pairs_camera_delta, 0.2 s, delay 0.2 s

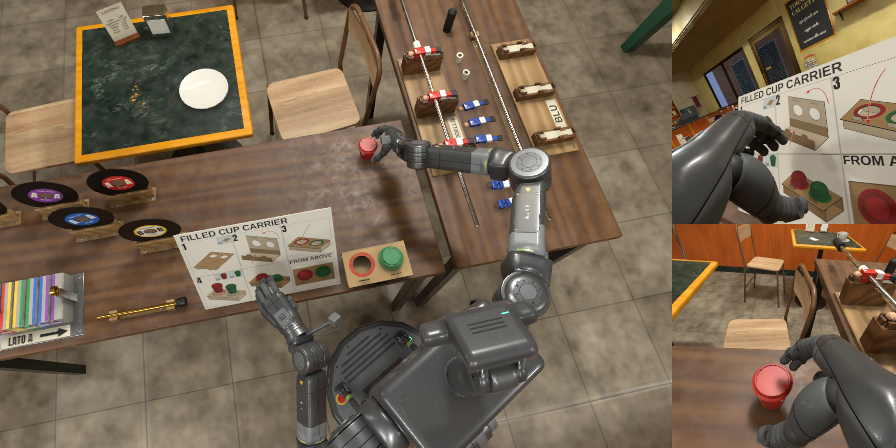R 128 -250 1433, -53 24 81, 10 -93 35, 77, tips 15 1 124, 23 93 125, 6 93 126, -10 40 66, -21 39 60. L -153 179 1201, -19 -30 93, 64 69 35, 66, tips 14 -6 124, 21 -87 125, 4 -87 125, -12 -88 122, -27 -90 109. Base. Camera 1357, 1 -36 -93

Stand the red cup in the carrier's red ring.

R: position x=-4 y=-27 z=+12 rotation rx=-0.2 ry=+0.8 rz=+4.2 thumb thumb_x=+0 thumb_y=+0 thumb_z=+0 index index_x=+0 index_y=+0 index_z=+0 middle middle_x=+0 middle_y=+0 middle_z=+0 ring ring_x=+0 ring_y=+0 ring_z=-1 little little_x=+0 little_y=+0 little_z=+0 | L: position x=+0 y=+0 z=+0 grip=+1 thumb thumb_x=+0 thumb_y=+0 thumb_z=+0 index index_x=+0 index_y=+0 index_z=+0 middle middle_x=+0 middle_y=+0 middle_z=+0 ring ring_x=+0 ring_y=+0 ring_z=+0 little little_x=+0 little_y=+0 little_z=+0 | base forward=+0 left=+0 turn_left=+0.0
